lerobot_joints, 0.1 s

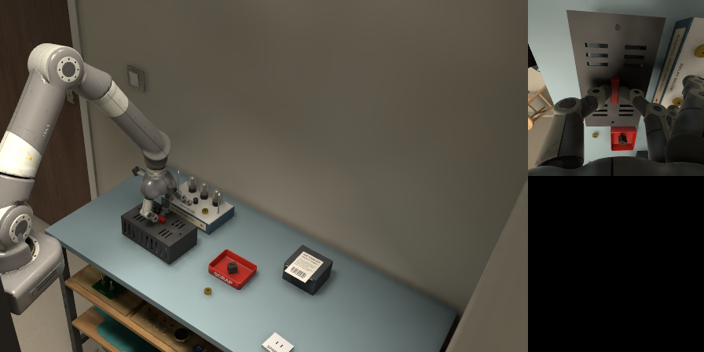R joints -1 35 -21 114 13 38 -30, 539 -141 116, 3 -1 -100, 97 -25 4, 7, tips 0 -18 175, 30 113 166, 0 12 178, -30 110 169. Torso joints 873. Base. Camera -629 -861 1272, 77 25 -58, 37 -93 9
{"j1.pos": -1.4, "j2.pos": 34.6, "j3.pos": -21.2, "j4.pos": 114.5, "j5.pos": 12.6, "j6.pos": 37.8, "j7.pos": -30.1, "grip.pos": 5, "thumb_x.pos": 0.0, "thumb_y.pos": -18.4, "thumb_z.pos": 175.4, "index_x.pos": 30.3, "index_y.pos": 113.1, "index_z.pos": 166.1, "middle_x.pos": 0.0, "middle_y.pos": 12.1, "middle_z.pos": 178.1, "ring_x.pos": -30.3, "ring_y.pos": 110.0, "ring_z.pos": 168.8, "t1.pos": 873.0, "forward.pos": 0.0, "left.pos": 0.0, "turn_left.pos": 0.0}

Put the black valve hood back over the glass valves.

{"j1.pos": -3.3, "j2.pos": 30.9, "j3.pos": -23.6, "j4.pos": 112.6, "j5.pos": 7.9, "j6.pos": 44.4, "j7.pos": -29.3, "grip.pos": 0, "thumb_x.pos": 0.0, "thumb_y.pos": 4.8, "thumb_z.pos": 164.7, "index_x.pos": 30.3, "index_y.pos": 105.1, "index_z.pos": 171.1, "middle_x.pos": 0.0, "middle_y.pos": -22.1, "middle_z.pos": 158.1, "ring_x.pos": -30.3, "ring_y.pos": 109.0, "ring_z.pos": 169.8, "t1.pos": 873.3, "forward.pos": 0.0, "left.pos": 0.0, "turn_left.pos": 0.0}
